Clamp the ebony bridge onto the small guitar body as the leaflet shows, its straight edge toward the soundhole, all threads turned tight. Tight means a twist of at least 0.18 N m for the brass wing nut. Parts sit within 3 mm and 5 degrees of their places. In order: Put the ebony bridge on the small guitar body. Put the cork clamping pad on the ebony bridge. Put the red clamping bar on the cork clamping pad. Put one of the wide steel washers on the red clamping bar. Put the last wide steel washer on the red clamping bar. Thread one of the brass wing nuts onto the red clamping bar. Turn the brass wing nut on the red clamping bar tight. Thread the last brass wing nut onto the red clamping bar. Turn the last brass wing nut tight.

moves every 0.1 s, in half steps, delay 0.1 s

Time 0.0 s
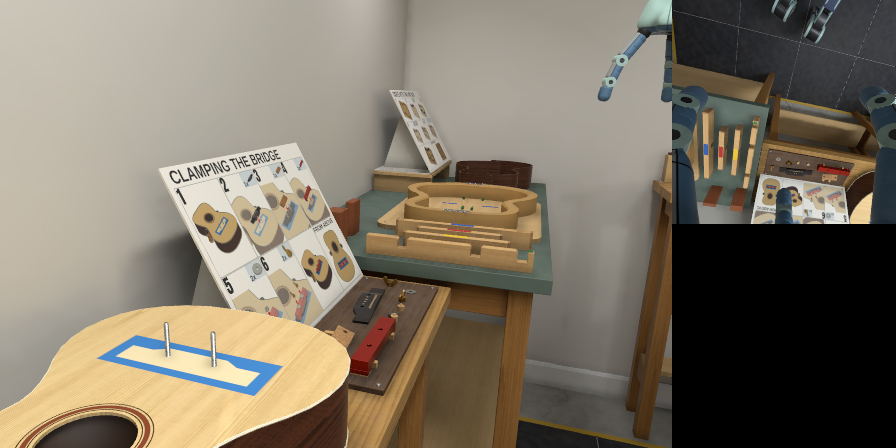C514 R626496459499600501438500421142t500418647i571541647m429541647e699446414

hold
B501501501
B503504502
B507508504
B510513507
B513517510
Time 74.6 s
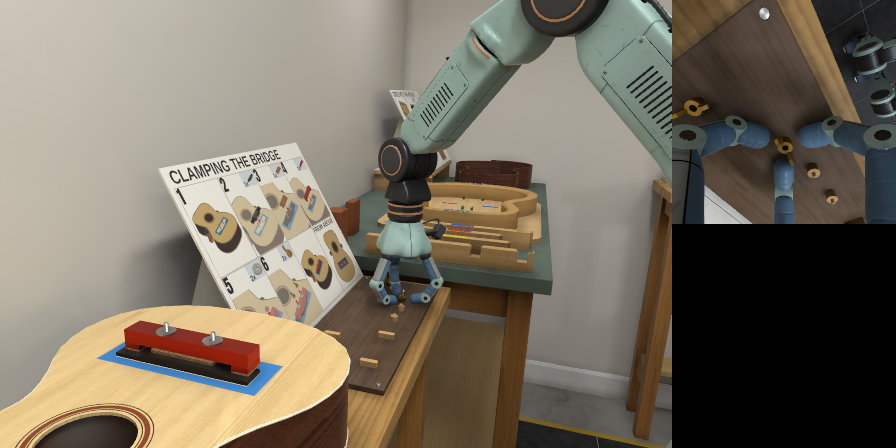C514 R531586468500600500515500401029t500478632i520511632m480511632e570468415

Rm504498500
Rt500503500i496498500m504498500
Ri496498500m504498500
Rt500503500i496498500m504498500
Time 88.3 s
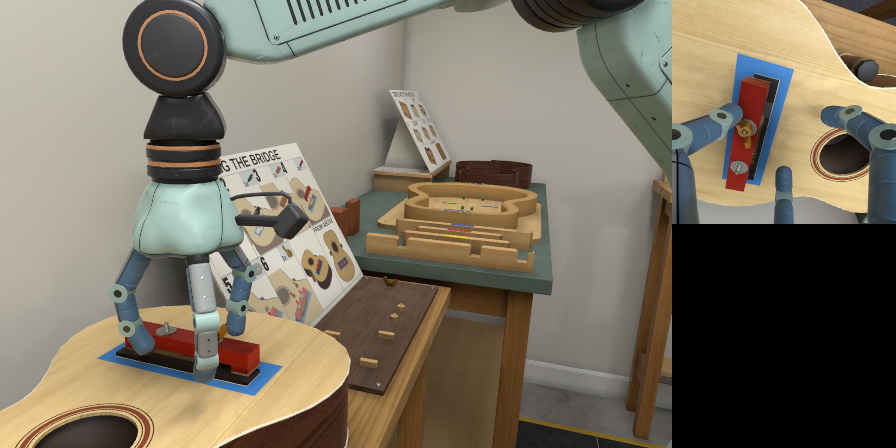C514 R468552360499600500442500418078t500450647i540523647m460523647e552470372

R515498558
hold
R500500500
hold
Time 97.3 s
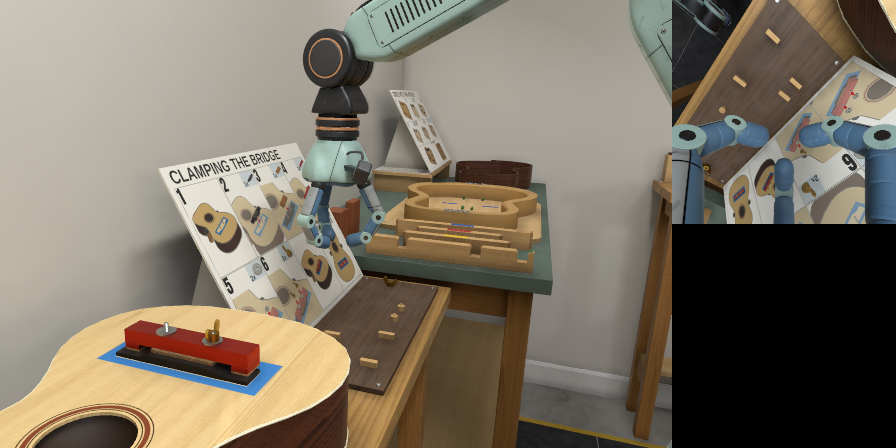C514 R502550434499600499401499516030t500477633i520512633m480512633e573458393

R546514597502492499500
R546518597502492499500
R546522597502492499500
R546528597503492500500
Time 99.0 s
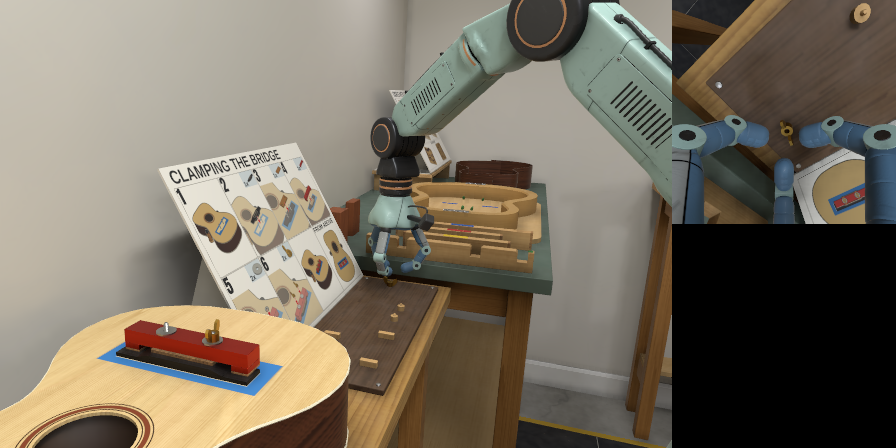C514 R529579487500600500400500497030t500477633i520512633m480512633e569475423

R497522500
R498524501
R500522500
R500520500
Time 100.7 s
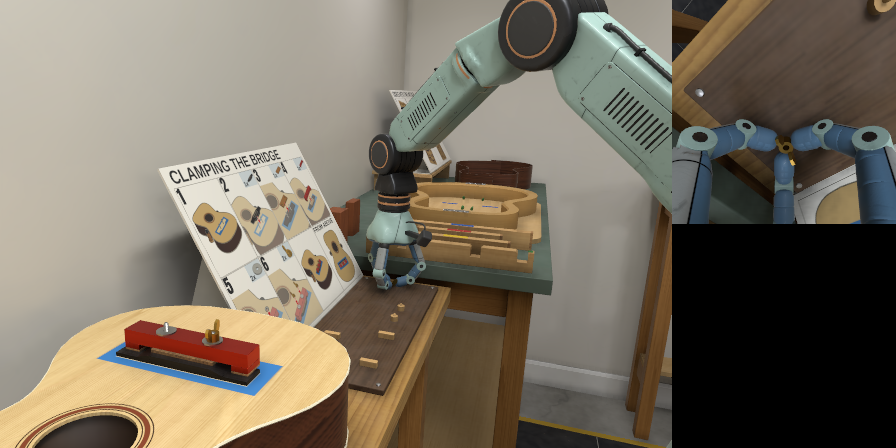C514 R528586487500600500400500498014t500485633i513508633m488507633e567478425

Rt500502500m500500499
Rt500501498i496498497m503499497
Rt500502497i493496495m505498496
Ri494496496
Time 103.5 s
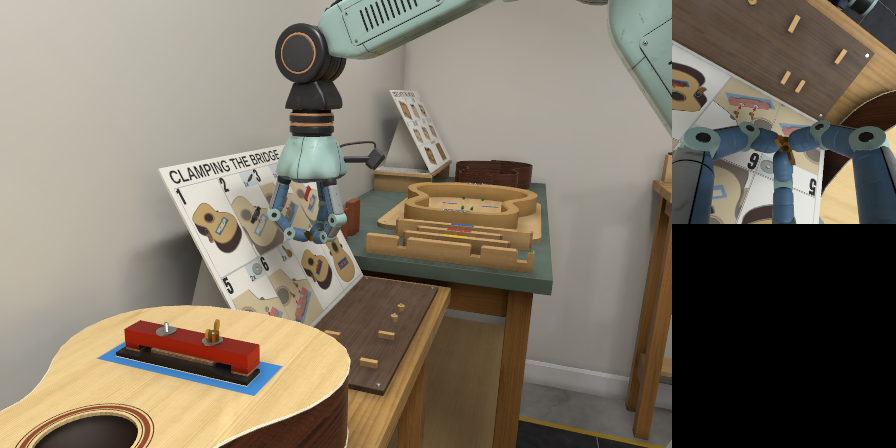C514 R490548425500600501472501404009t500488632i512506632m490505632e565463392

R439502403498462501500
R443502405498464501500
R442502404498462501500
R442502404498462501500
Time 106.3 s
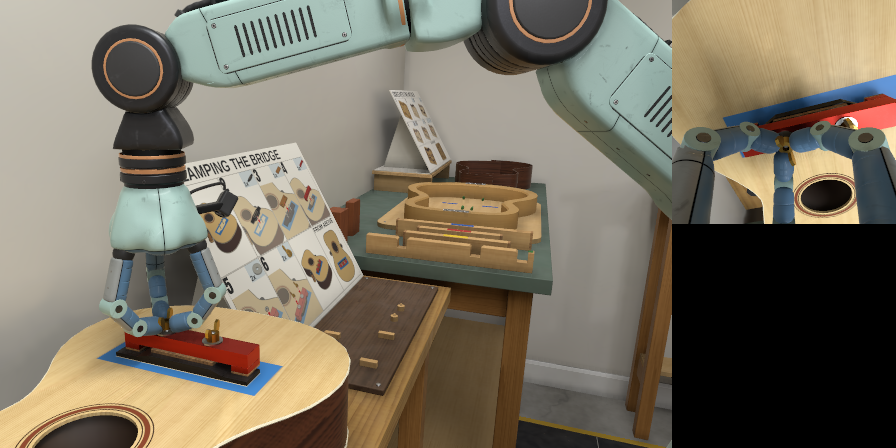C514 R457556374500600500539500408009t500488632i512507633m490506632e542480376

R500502503500580500500
R500502503499602498500t500501500i495497497m503500499
R501502502500612500500i494496496
R501502502500612500500t500502499
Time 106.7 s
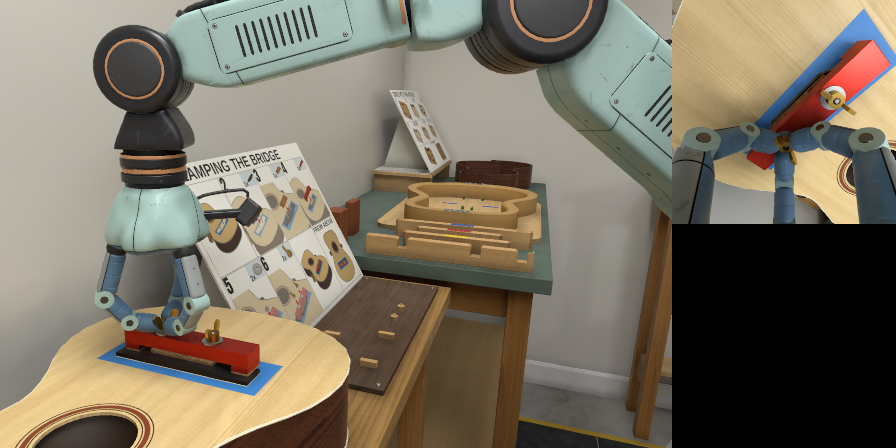C514 R457556374500600500476500403009t500488632i512507633m491506632e543480376

R501502502500594500500i495497496m504497497
R501502502502568499500i495497497
R501502502500536500500
hold
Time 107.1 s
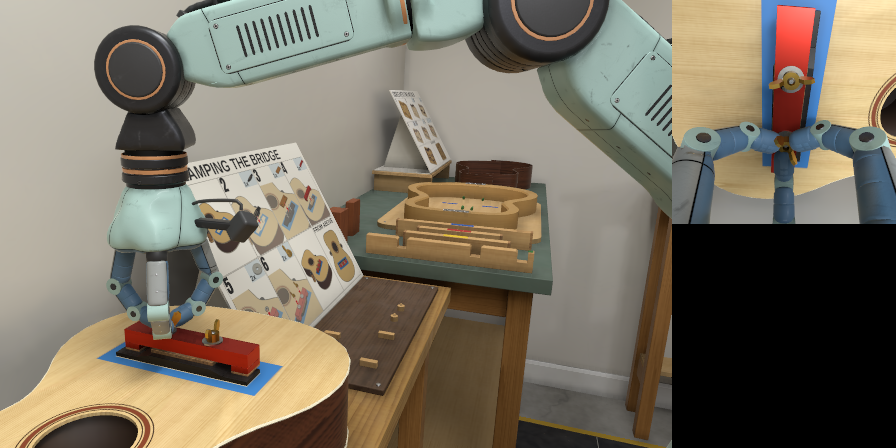C514 R457556375500600500424500435009t500488632i512507633m491505632e543480376

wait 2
R500500500t500501499i497498498m502499499
R500498500t500499500i499500500m501500500
R500496500t500498500i502501500m498501500
R500492500t500496500i503502500m496502500
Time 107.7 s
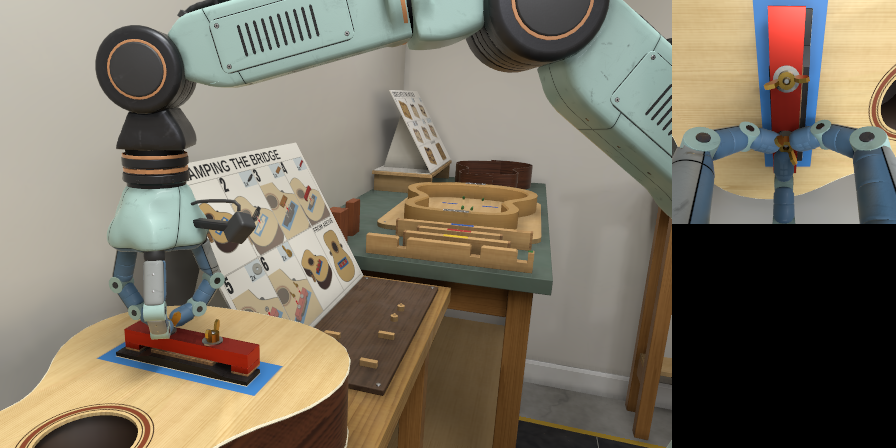C514 R457556375499600500423500437009t500488632i513507633m491505632e543480377

R502490499t500489501i509505499m489506499
R502488499t500479502i519511504m480512504
R500488497t500479509i524514513m477514513
R499490498t500478513i518511513
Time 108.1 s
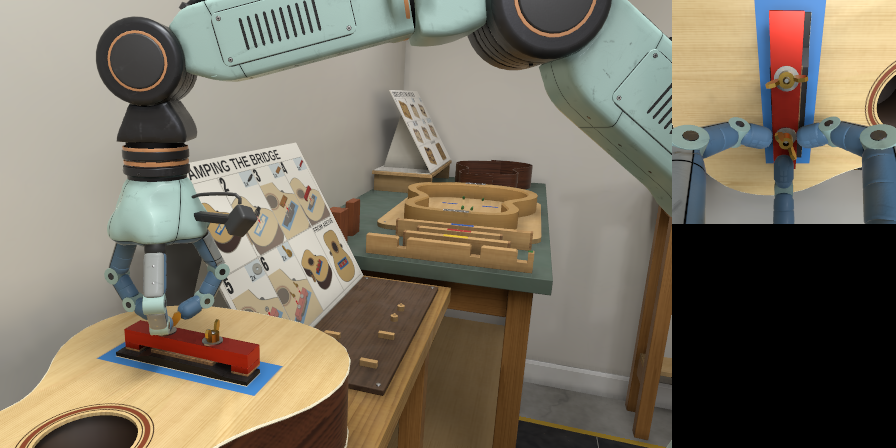C514 R458554375499600500423499437032t500476633i522512634m480511633e544479376

R500492500m488507509
R500494500
hold
hold
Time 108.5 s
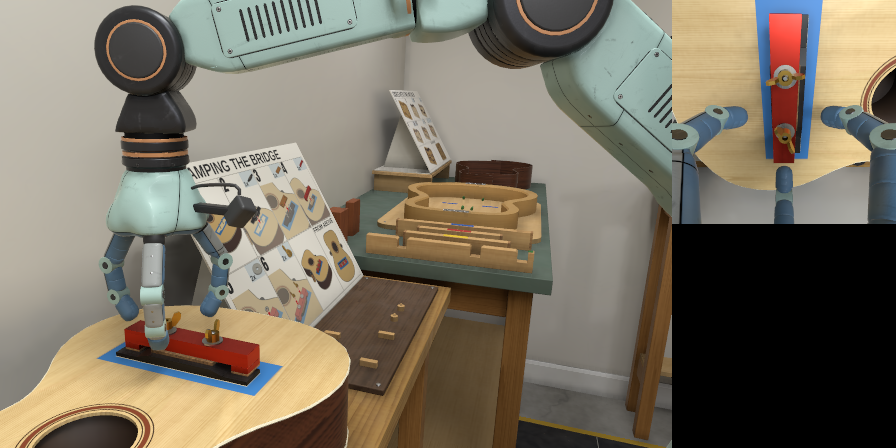C514 R458552374499600500423499437075t500454647i540523646m461523646e544479376

R500500500
hold
R496500501
R474500502
R457502502
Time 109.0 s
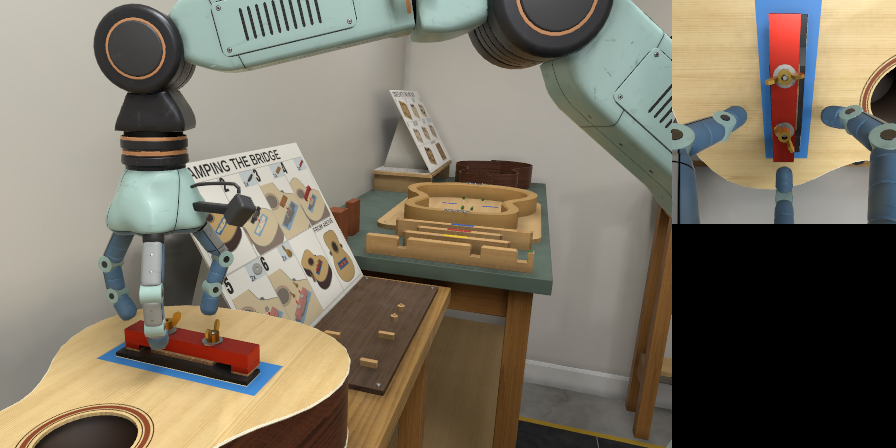C514 R457552374499600500423499437076t500454646i540523646m460523646e543479376

R467502489
R491500474
R510498460
R515500452
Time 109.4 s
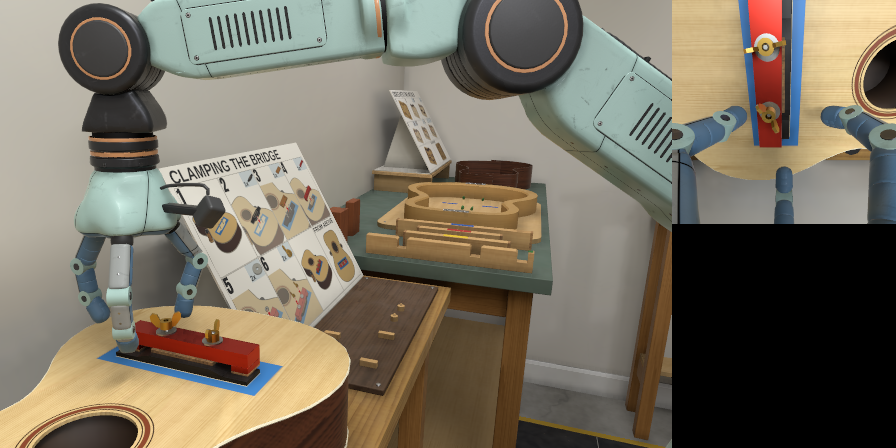C514 R451552372500600500423500437076t500454646i540523646m460523646e538486375

R495502456
R470500462t500502500
R456500487
R456502515t500505500
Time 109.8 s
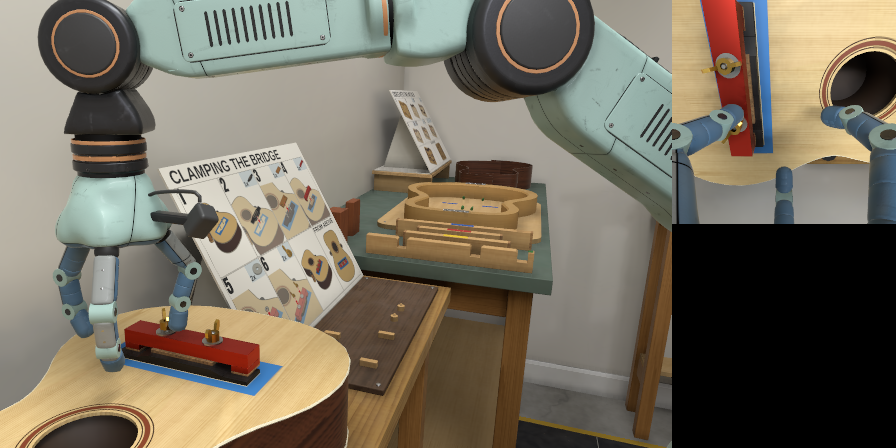C514 R450552363499600500423500436079t500450647i540523646m460523646e537488370

R477502539500500500500t500506500
R501502552
R527500537
R543498515t500497500
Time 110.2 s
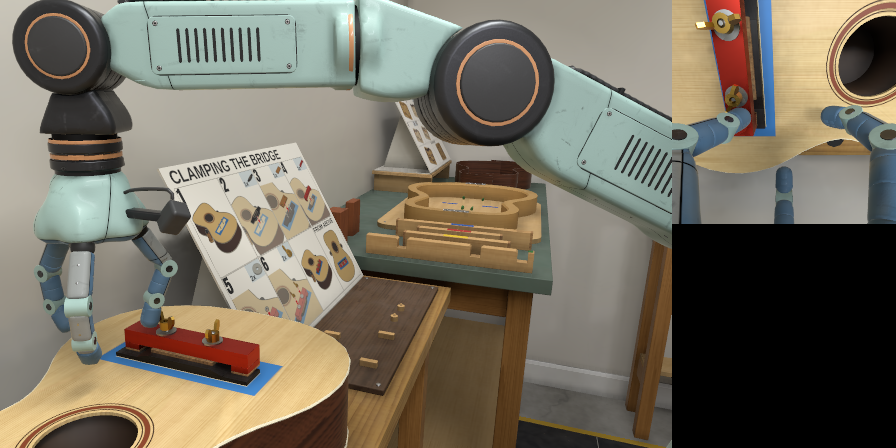C514 R445552369500600500422500437073t500458646i540523646m460523646e532496372

R544498485t500495500
R529500462t500495500
R497500455t500496500
R470500462
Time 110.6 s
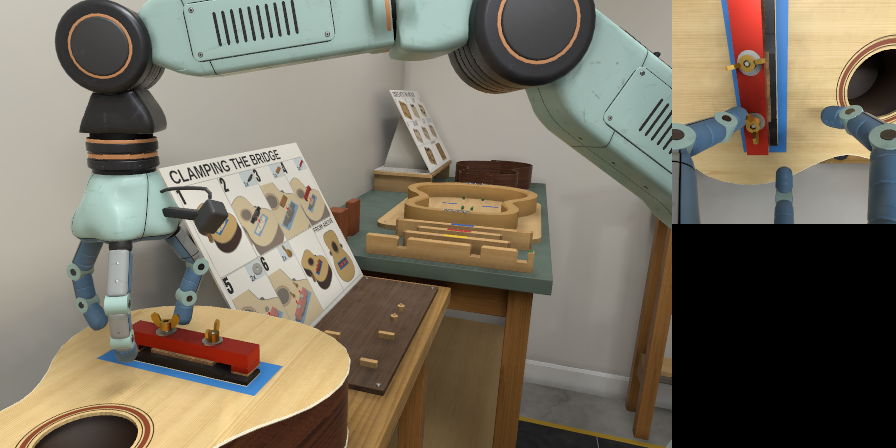C514 R453552367499600500423500436076t500454646i540523646m460523646e539484373

R456502490t500502500
R457502519
R478502541t500505500
R501502552
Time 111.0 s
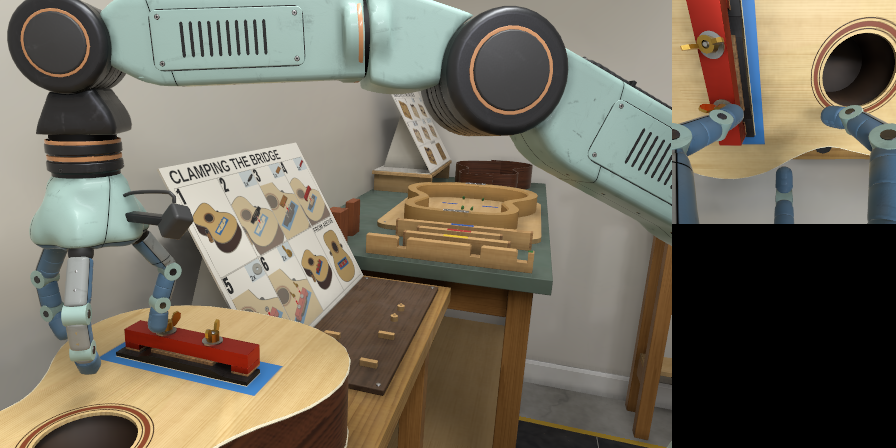C514 R446552364500600500422500437078t500451646i540523646m460523646e532497370

R530500538
R548500515t500498501
R543498484t500496501
R525498460t500496501
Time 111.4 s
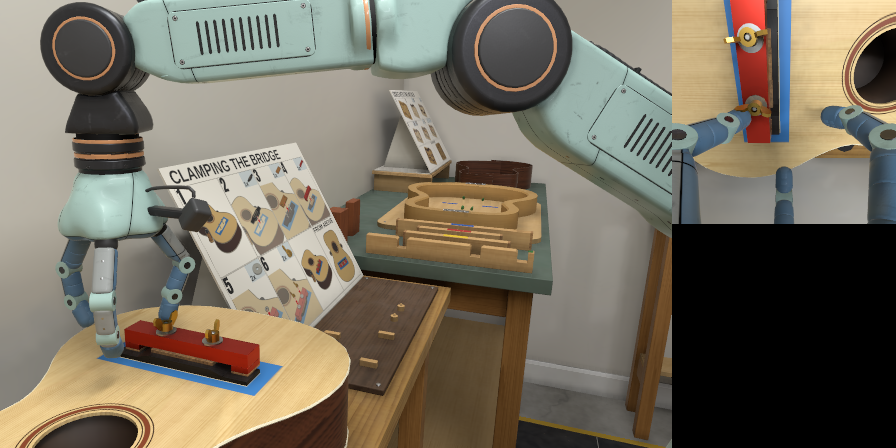C514 R450552371499600500423500437074t500457646i540523646m460523646e537488374

R494500455t500497500
R468500466
R455502493
R458502521t500505499
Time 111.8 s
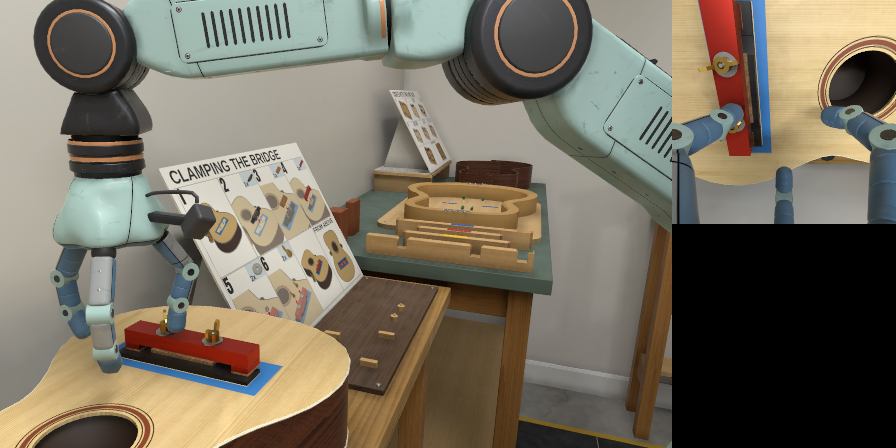C514 R450552363500600500423500436079t500449647i540523646m460523646e536489370

R479502543
R505502551t500504500
R532498534
R548498512
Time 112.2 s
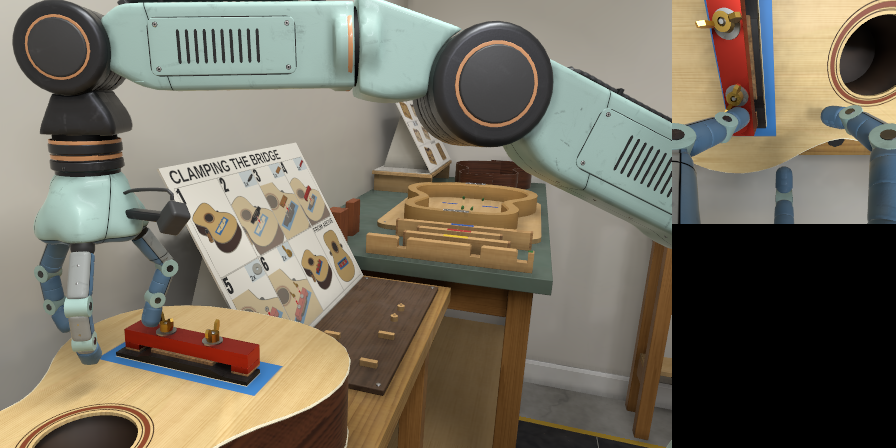C514 R445552369500600500422500437074t500457646i540523646m460523646e532496372

R541500482t500496500
R523500461t500495500
R493500456
R468500466
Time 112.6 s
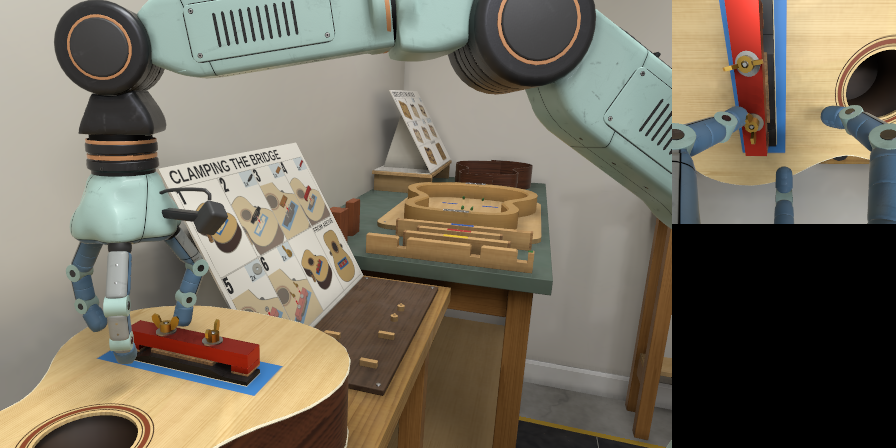C514 R453552367499600500423500436076t500453646i540523646m460523646e539485372

R456502495t500502500
R459502522t500504500
R482502543t500505500
R507502550t500504500
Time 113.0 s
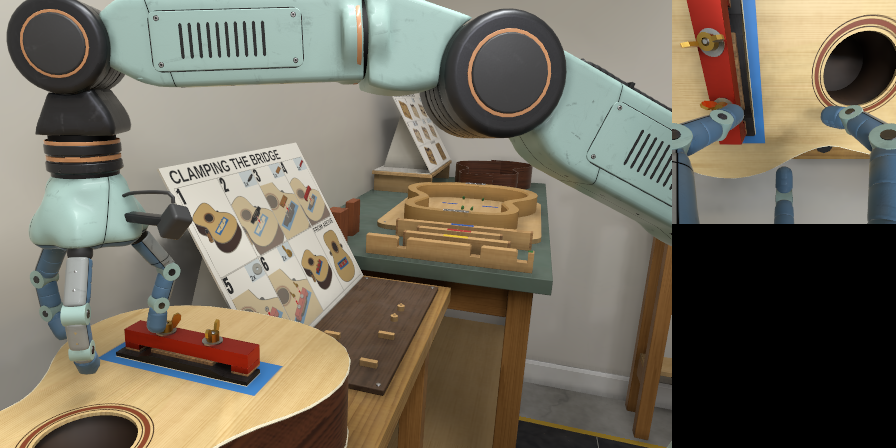C514 R446552364500600500422500437078t500451647i540523646m460523646e532497370

R532498534
R544498510
R537500490t500495501
R527500486t500494501
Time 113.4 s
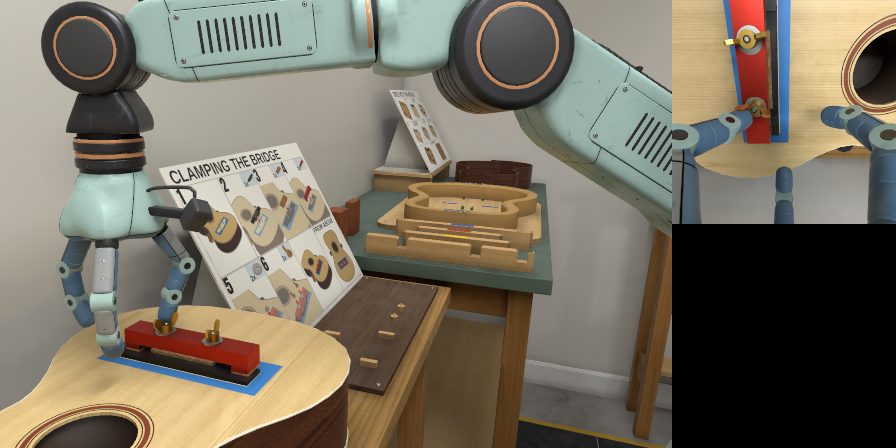C514 R451552370499600500423499437073t500458646i540523646m460523646e538486374

R531500509
R536498536t500498500
R526496536t500500499
Rt500501499
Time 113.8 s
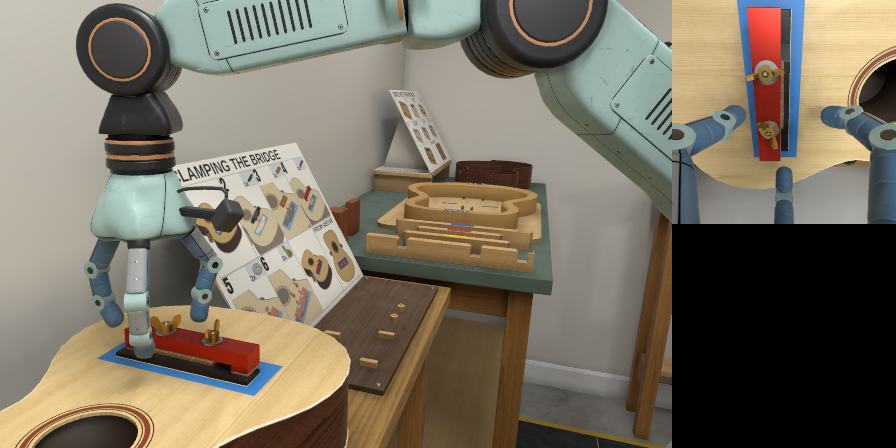C514 R456552372499600500423500436077t500453647i540523646m460523646e543480375

hold
Rt500501500
R501500502500496500500t500505498i495497496m505497496
R501502502500470500500t500510493i490494489m510494489
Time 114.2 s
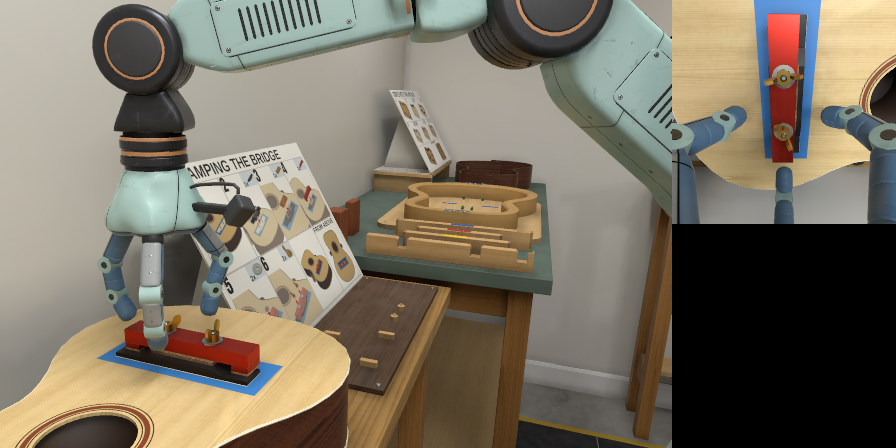C514 R458552374499600500423500437076t500454646i540523646m460523646e544479376

R500504500500444500500t500513488i489493487m512493487
R500504500500432500500t500512489i490494491m510494491
R500504500500430500500t500509493i491495496m508495496
R500506500500430500500i497499499m502498499
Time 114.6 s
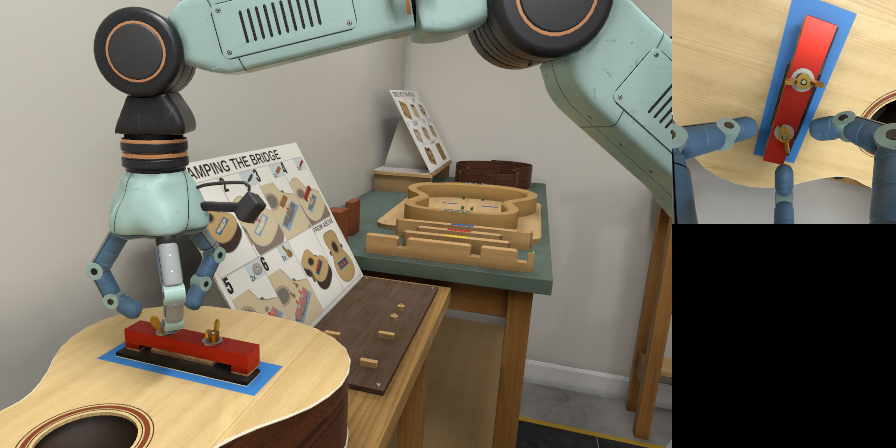C514 R458553374499600500449500414048t500468635i527516634m473516634e544479376

R502510499500430500500i496498499m504498499
R500512497500430500500t500503499
R499512498500436500500t500495503i496497499m504498499
R500510500500460500500t500502500i499499500m501499500
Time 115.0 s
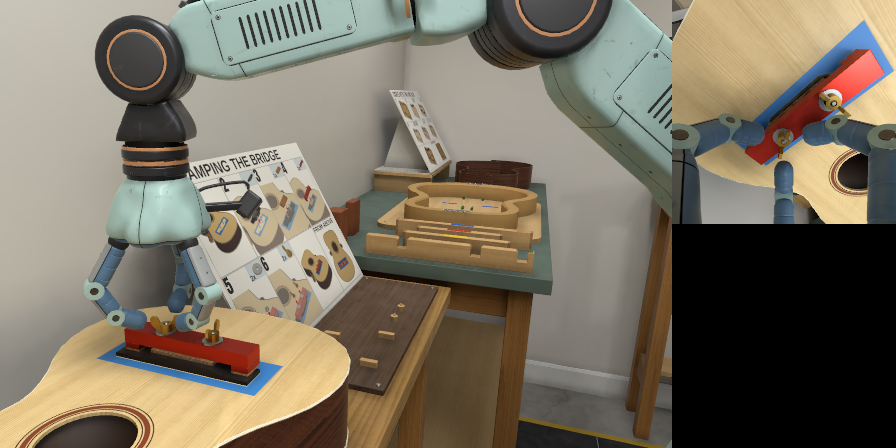C514 R458554374500600500500500400036t500473632i522513633m478513633e543479376

R500508500500486500500
hold
hold
Rt500501500
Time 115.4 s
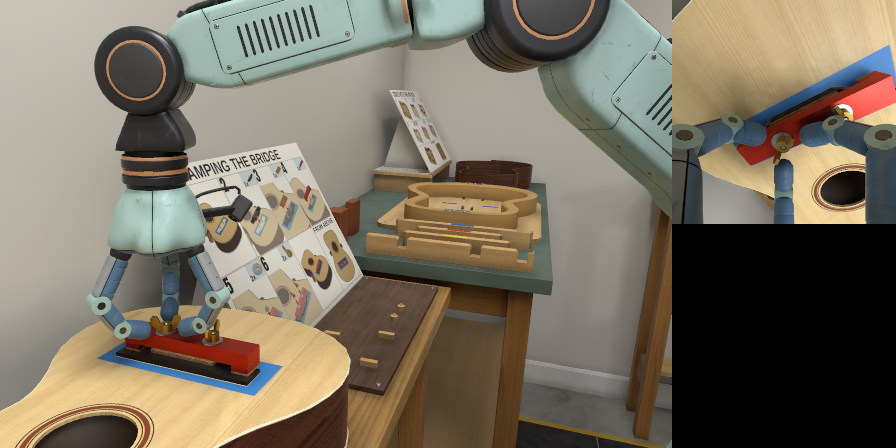C514 R458556374500600500518500402033t500475633i521512633m479512632e543480376

hold
Rt500505500i495498500m504498500
hold
Rt500504500i495497500m504498500
Rt500504500i496497500m504498500
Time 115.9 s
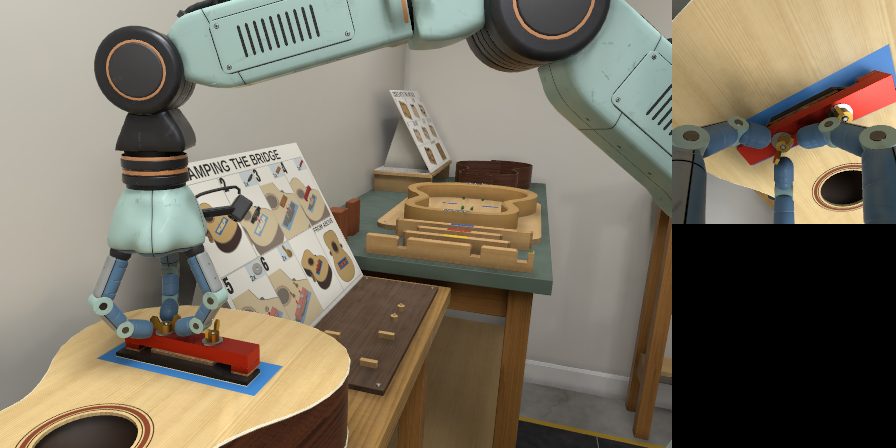C514 R458556374500600500517500402025t500479633i517510633m482510633e543480376

Ri496497500m504498500
Rt500504500i495497500m504498500
Rt500504500i495497500m504497500
Rt500504500i500500499m504497500
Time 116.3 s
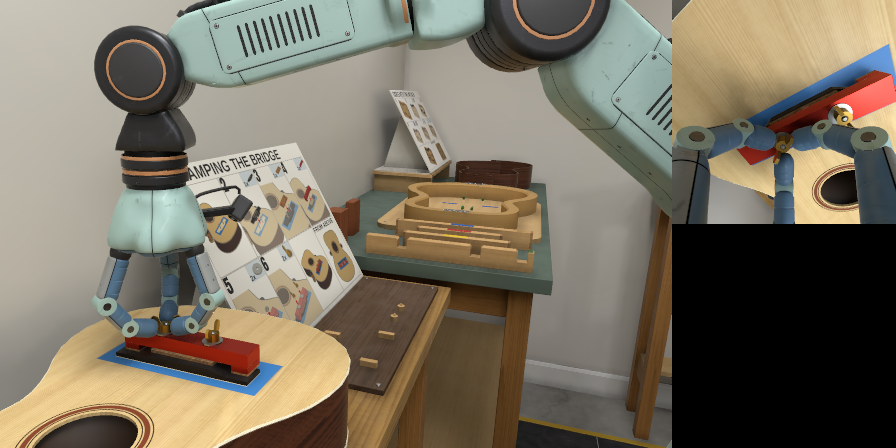C514 R458556374500600500517500402015t500483633i513507633m486508633e543480376

Rt500504500i501500499m504497500
Rt500499500m505497500
Rt500499500m505497499
Rm505496499
Rt500502499i498499499m503497497
Rt500506497i494496496m507495494
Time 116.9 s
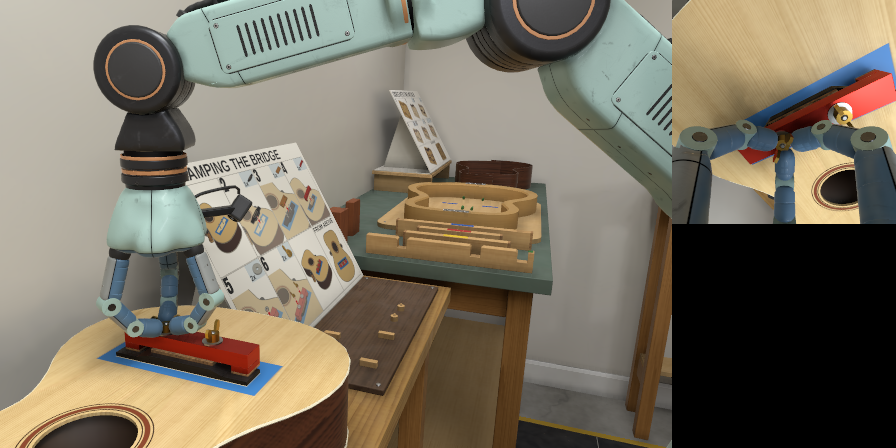C514 R458556374500600500517500402011t500485633i513507633m491506634e543480376

Rt500509495i490494493m511493490
Rt500509495i490494493m512492490
R501500502500504500500m512492490
R501500502500518500500t500508495
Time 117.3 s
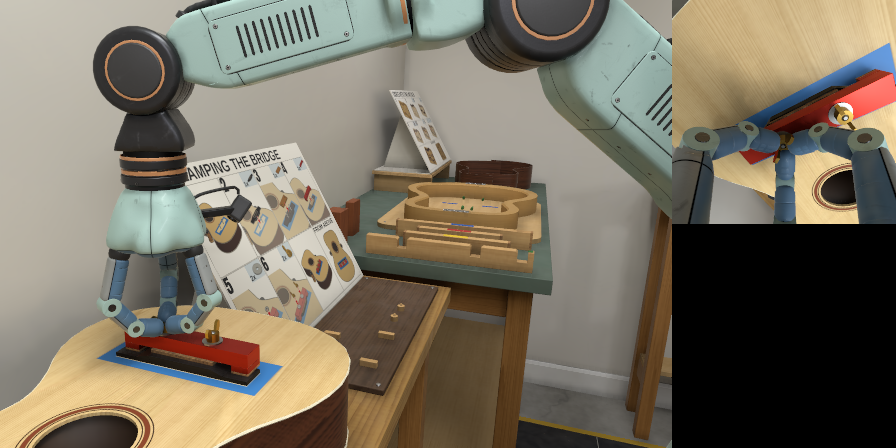C514 R457556374500600500517500402007t500487632i510507631m492506633e543480376

R501500502500534500500m512491490
R501500502500550500500
R501500502500560500500
R501500502500568500500
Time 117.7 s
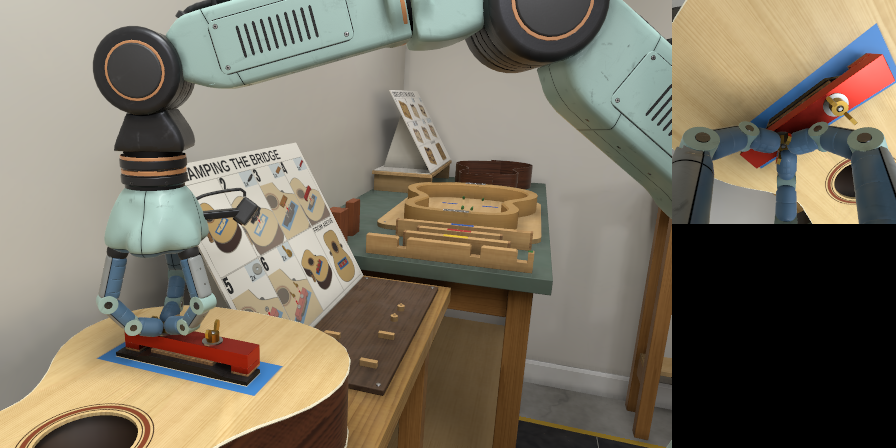C514 R457556374500600500495500400007t500487632i510506631m493507633e543480376

R501500502500572500500m509488490
R501500502500580500500
R501500502500586500500i490497494m508487490
R501500502500588500500
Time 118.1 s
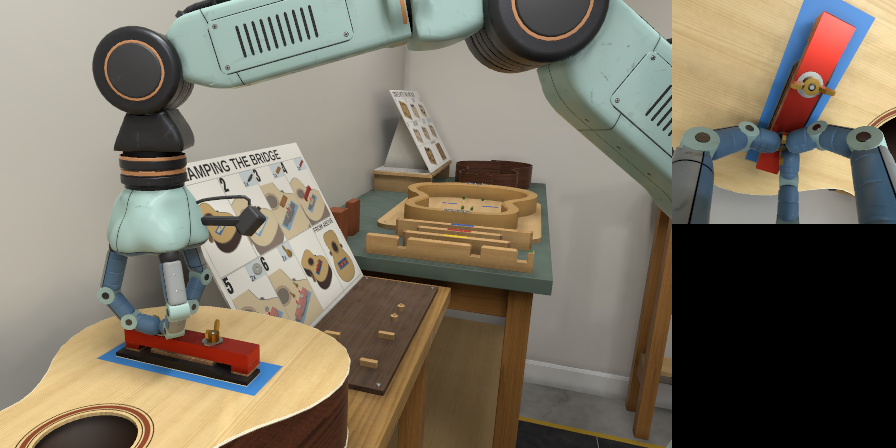C514 R457556374500600500445500416007t500487632i511505631m494509633e543480376

R501500502500588500500i489498494m507486491
R501500502500590500500
R501500502500588500500m505484491
R501500502500582500500
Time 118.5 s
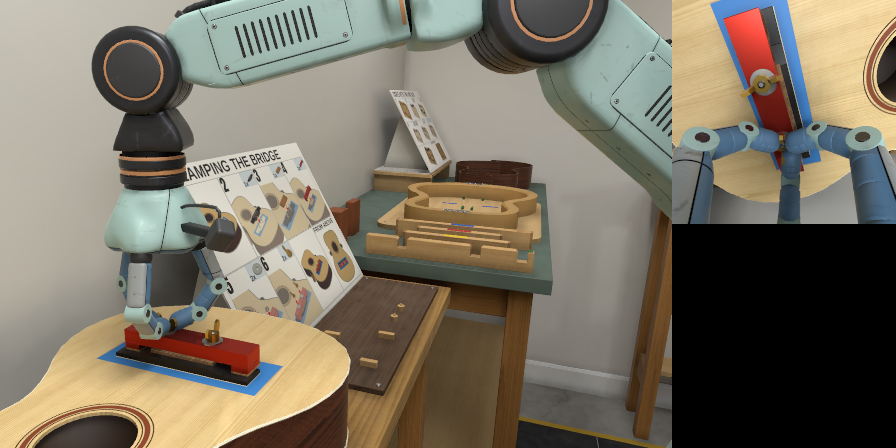C514 R457556374500600500406500467007t500487632i510504631m496510633e543480376

R501500502500578500500t500509494i490500494m504482490
R501500502500572500500
R502500503500564500500
R502500503501556502500
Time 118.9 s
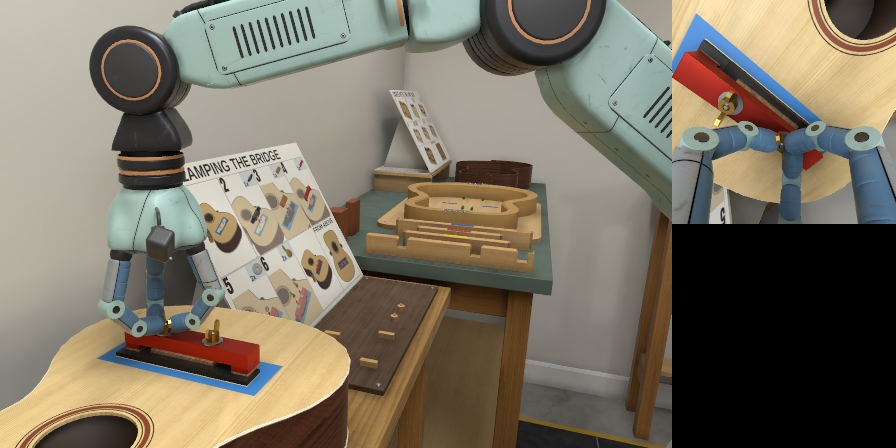C514 R457556374501600500403500523007t500487632i510504631m497510632e542481376

R503500500501548502500
R503500500500528503500
R503500500498512501500i490501495m501481492
hold
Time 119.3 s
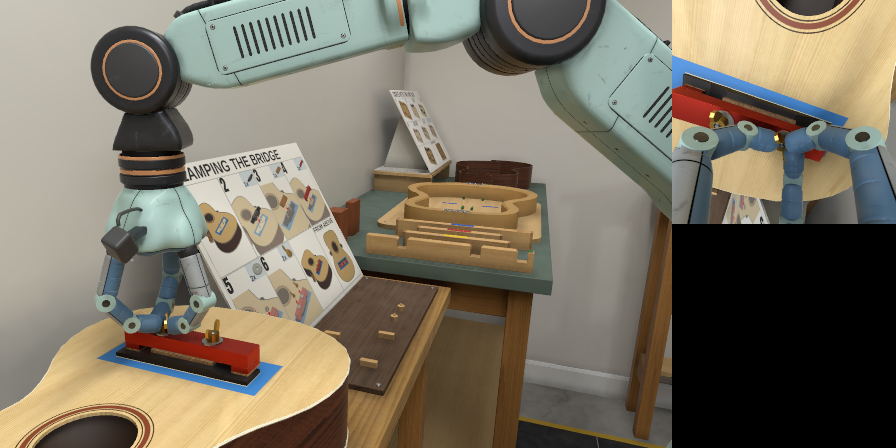C514 R457556374500600500414500551008t500486633i510504631m499511631e542480376

hold
R502500499501480502500t500508495i493499496m502487494
R502500499501454502500t500503499i497500499m501496499
R502496499501436502500t500499500i501500500m499501500
